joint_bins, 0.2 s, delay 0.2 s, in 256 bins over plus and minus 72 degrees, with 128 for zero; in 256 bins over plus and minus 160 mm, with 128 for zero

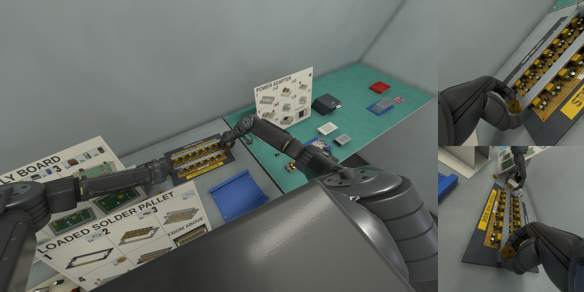R joints 25 40 -35 77 79 -61 -63, 502 -244 847, -1 -1 -100, 37 93 -1, 19, tips 11 23 104, 20 55 105, 5 55 105, -8 33 51, -18 33 46. L joints 69 27 -115 96 21 -56 98, 494 63 848, -1 -1 -100, -99 12 1, 33, tips 13 -16 104, 20 -63 106, 5 -62 105, -8 -34 52, -18 -33 48. Torso joints 840. Base. Camera 120 -29 1498, 52 -23 -83, -40 -92 0

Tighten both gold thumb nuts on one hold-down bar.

117 115 140 138 85 118 176 12 129 128 128 128 127 127 128 127 128 128 128 127 128 129 127 142 117 108 121 151 133 152 106 128 128 128 128 128 128 128 128 128 128 128 129 128 128 128 128 128 128 128
